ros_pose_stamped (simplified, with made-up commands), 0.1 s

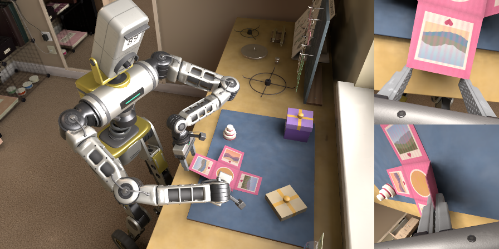R 490 33 76, -33 54 -77, 11 -79 -60, 1. L 308 76 49, 21 6 -98, 30 -96 0, 75. Base. Camera 854 -546 1073, -47 54 -70, 78 63 -5
right_pose: {position: {x: 0.4896, y: 0.0335, z: 0.0760}, orientation: {x: -0.935, y: -0.106, z: 0.143, w: 0.307}}
right_gripper: {position: 0.0007}
left_pose: {position: {x: 0.3075, y: 0.0761, z: 0.0493}, orientation: {x: -0.983, y: -0.149, z: -0.110, w: 0.016}}
left_gripper: {position: 0.0746}
base: {forward: 0.0000, left: 0.0000, turn_left: 0.000}

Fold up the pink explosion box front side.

right_pose: {position: {x: 0.4885, y: 0.0335, z: 0.0750}, orientation: {x: -0.936, y: -0.107, z: 0.139, w: 0.306}}
right_gripper: {position: 0.0030}
left_pose: {position: {x: 0.3297, y: 0.0833, z: 0.0715}, orientation: {x: -0.986, y: -0.154, z: -0.061, w: 0.011}}
left_gripper: {position: 0.0666}
base: {forward: -0.0001, left: 0.0000, turn_left: 0.000}
